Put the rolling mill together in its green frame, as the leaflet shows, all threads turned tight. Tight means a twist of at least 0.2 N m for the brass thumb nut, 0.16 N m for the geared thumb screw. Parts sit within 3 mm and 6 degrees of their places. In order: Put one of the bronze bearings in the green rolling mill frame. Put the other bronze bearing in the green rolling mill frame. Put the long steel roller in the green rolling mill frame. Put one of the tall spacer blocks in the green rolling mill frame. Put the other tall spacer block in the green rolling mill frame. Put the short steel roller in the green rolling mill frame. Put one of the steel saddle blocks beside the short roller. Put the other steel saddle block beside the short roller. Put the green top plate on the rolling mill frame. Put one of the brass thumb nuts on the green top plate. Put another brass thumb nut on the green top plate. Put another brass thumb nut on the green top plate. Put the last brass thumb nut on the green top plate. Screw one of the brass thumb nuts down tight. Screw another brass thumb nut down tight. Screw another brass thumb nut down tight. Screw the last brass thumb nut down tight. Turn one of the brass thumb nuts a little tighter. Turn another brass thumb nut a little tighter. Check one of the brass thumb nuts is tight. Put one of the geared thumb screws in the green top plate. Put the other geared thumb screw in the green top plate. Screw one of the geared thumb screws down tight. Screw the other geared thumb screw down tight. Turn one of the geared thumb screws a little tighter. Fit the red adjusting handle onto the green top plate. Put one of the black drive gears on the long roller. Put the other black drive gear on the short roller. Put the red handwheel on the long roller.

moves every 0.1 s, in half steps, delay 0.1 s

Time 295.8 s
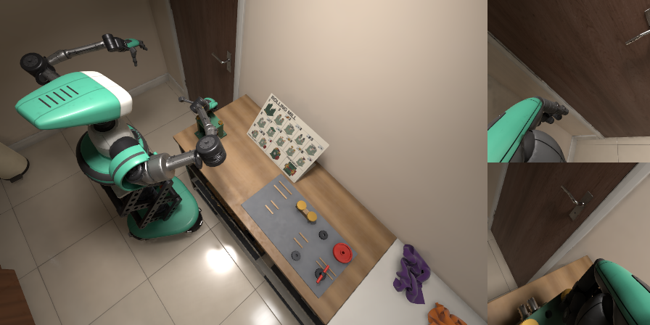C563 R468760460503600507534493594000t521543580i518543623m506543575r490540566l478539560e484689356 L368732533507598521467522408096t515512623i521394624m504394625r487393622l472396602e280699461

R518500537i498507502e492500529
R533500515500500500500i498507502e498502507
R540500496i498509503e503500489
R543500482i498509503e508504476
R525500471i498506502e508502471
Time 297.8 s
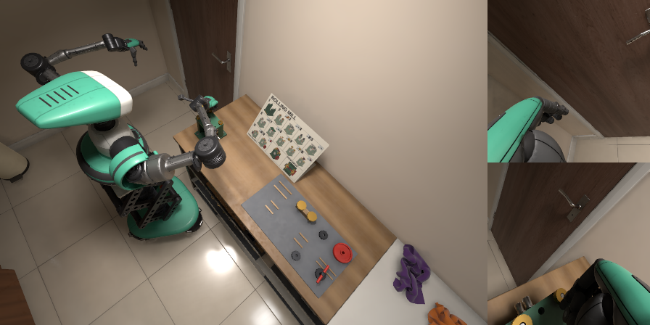C563 R469753457503600507534493594000t521544581i518547624m506543575r490540566l478539560e484687352 L368733533507598520467521408096t515512623i521394624m504394625r487393622l472396602e280700461

R501498499
hold
Ri500498500
Rt500500508i499507503m500500504
Rt498492529i500525505m499502520
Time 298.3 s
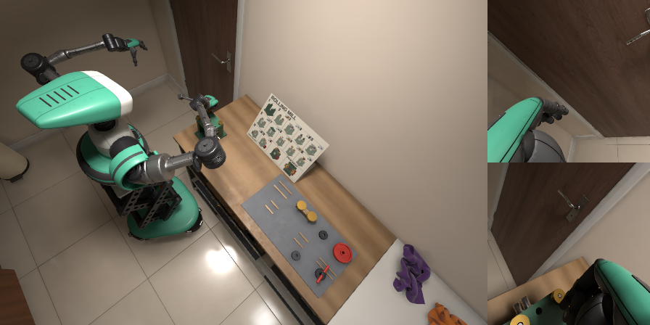C563 R470752457503600507534493594000t521544581i517547624m506543575r490540566l478539560e484686351 L368733533507598520467521408096t515512623i521394624m504394625r487393622l472396602e280700461

Rt496468542i502545503m498523542
Rt495449533i505548498m500555544l501500500
Rt497455514i506532496m501553528
Rt498473500i505516496m502539507
Rt499489497m501517499
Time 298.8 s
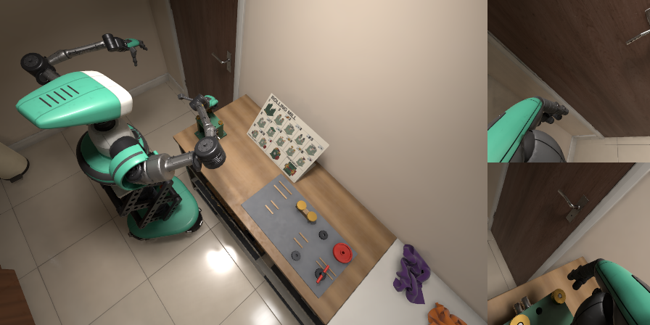C563 R469753457503600507534493594089t516494625i522602625m506595626r490540566l478539560e484686351 L368733533507598520467521408096t515512623i521394624m504394625r487393622l472396602e280700461

hold
hold
R501490501500482500500t500509501i500496500m500494500e499494493
R501478504500460500500t500515502i500490501m500488501
R503468506500444500500t500517501i500490500m500487500
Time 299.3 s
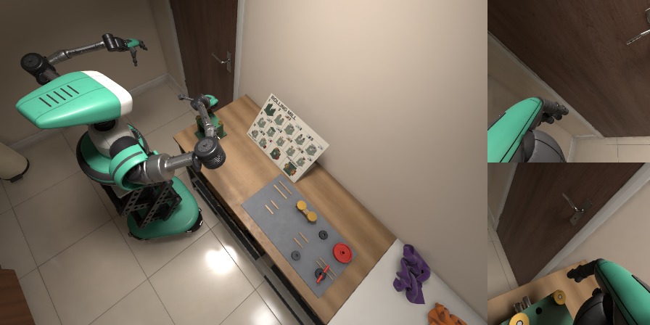C563 R469751457502600507525493597093t515493624i524600626m506602625r490540566l478539560e484686351 L368733533507598520467521408096t515512623i521394624m504394625r487393622l472396602e280700461

R504466504501434501500t500514500m500488500
R505470506503428500500t500512500i500493499m500488500
R504476507503424500500t500513500i500490500m500488500
R503486509501424501500t500514500i500489500m500488500
R503494509501424501500i500489500m500488500e501548554
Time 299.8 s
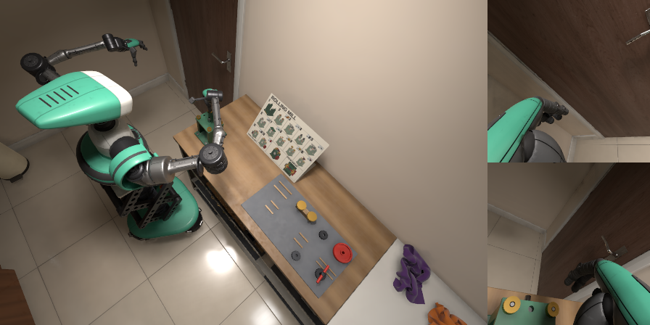C563 R470744459498600507463493593053t515515624i524585626m506582625r490540566l478539560e487695350 L368733533507598520467522408096t515512623i521394624m504394625r487393622l472396602e280700461

R501502510500422500500t500502500i500488500m500490500e491534566
R501506510500422500500t500501500i500495500m500495500e483530579
R501514510500424500500t500502500i500494500m500497500e474526587
R501530507500426500500t500506499i500497499m500497499r500500499l500500499e467524594
R503530509500428500500t500501500i500497500m500499500r500499500l501500500
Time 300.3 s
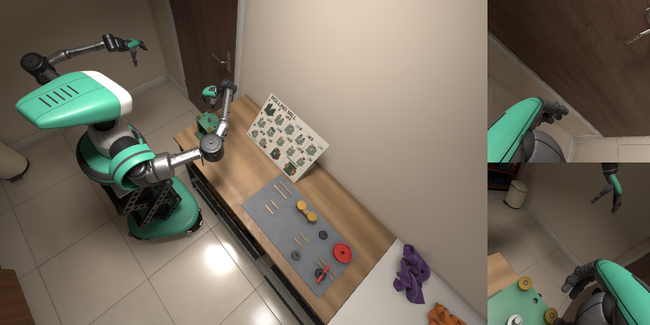C563 R471746461494600504412493547034t515523624i524572626m506570625r490540566l478539560e484705368 L368733533507598520467521408096t515512623i521394624m504394625r487393622l472396602e280700461

R503534509501436499500t500503499i500497499m500498499r500499500
R500530506500448497500t500499500i500499500m500501500r500500501
R500522503499462496500
R501512501499480499500t500498501m500501501
R501504501499492499500
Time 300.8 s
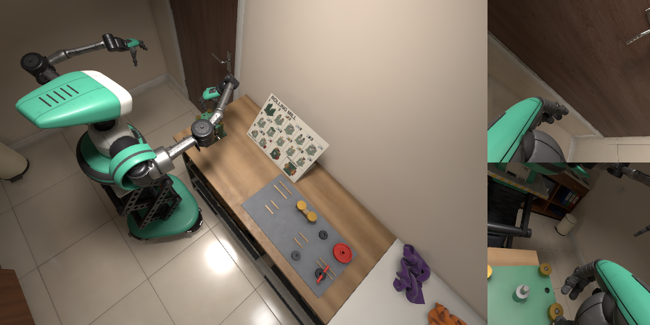C563 R471753463493600501400493503030t515525624i524569625m506570625r490540566l479539560e472709388 L368733533507598520467521408096t515512623i521394624m504394625r487393622l472396602e280700461

Ri500501500
hold
hold
hold
R500512500
R500526500
